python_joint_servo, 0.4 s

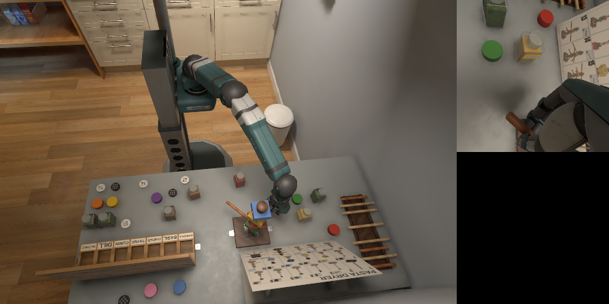R joints 66 63 51 61 -22, 318 -586 133, -40 36 -84, 59 -60 -54, 6, tips 15 36 123, 20 57 125, 4 58 125. Torso joints 696. Base. Camera 74 -894 1115, 9 50 -86, 99 -12 3
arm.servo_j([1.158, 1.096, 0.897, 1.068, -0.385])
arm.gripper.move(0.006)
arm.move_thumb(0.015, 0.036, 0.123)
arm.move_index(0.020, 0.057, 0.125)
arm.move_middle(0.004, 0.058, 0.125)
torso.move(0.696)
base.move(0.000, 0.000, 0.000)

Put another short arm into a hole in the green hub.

arm.servo_j([1.158, 1.092, 0.902, 1.066, -0.385])
arm.gripper.move(0.011)
arm.move_thumb(0.015, 0.032, 0.124)
arm.move_index(0.021, 0.060, 0.125)
arm.move_middle(0.004, 0.061, 0.125)
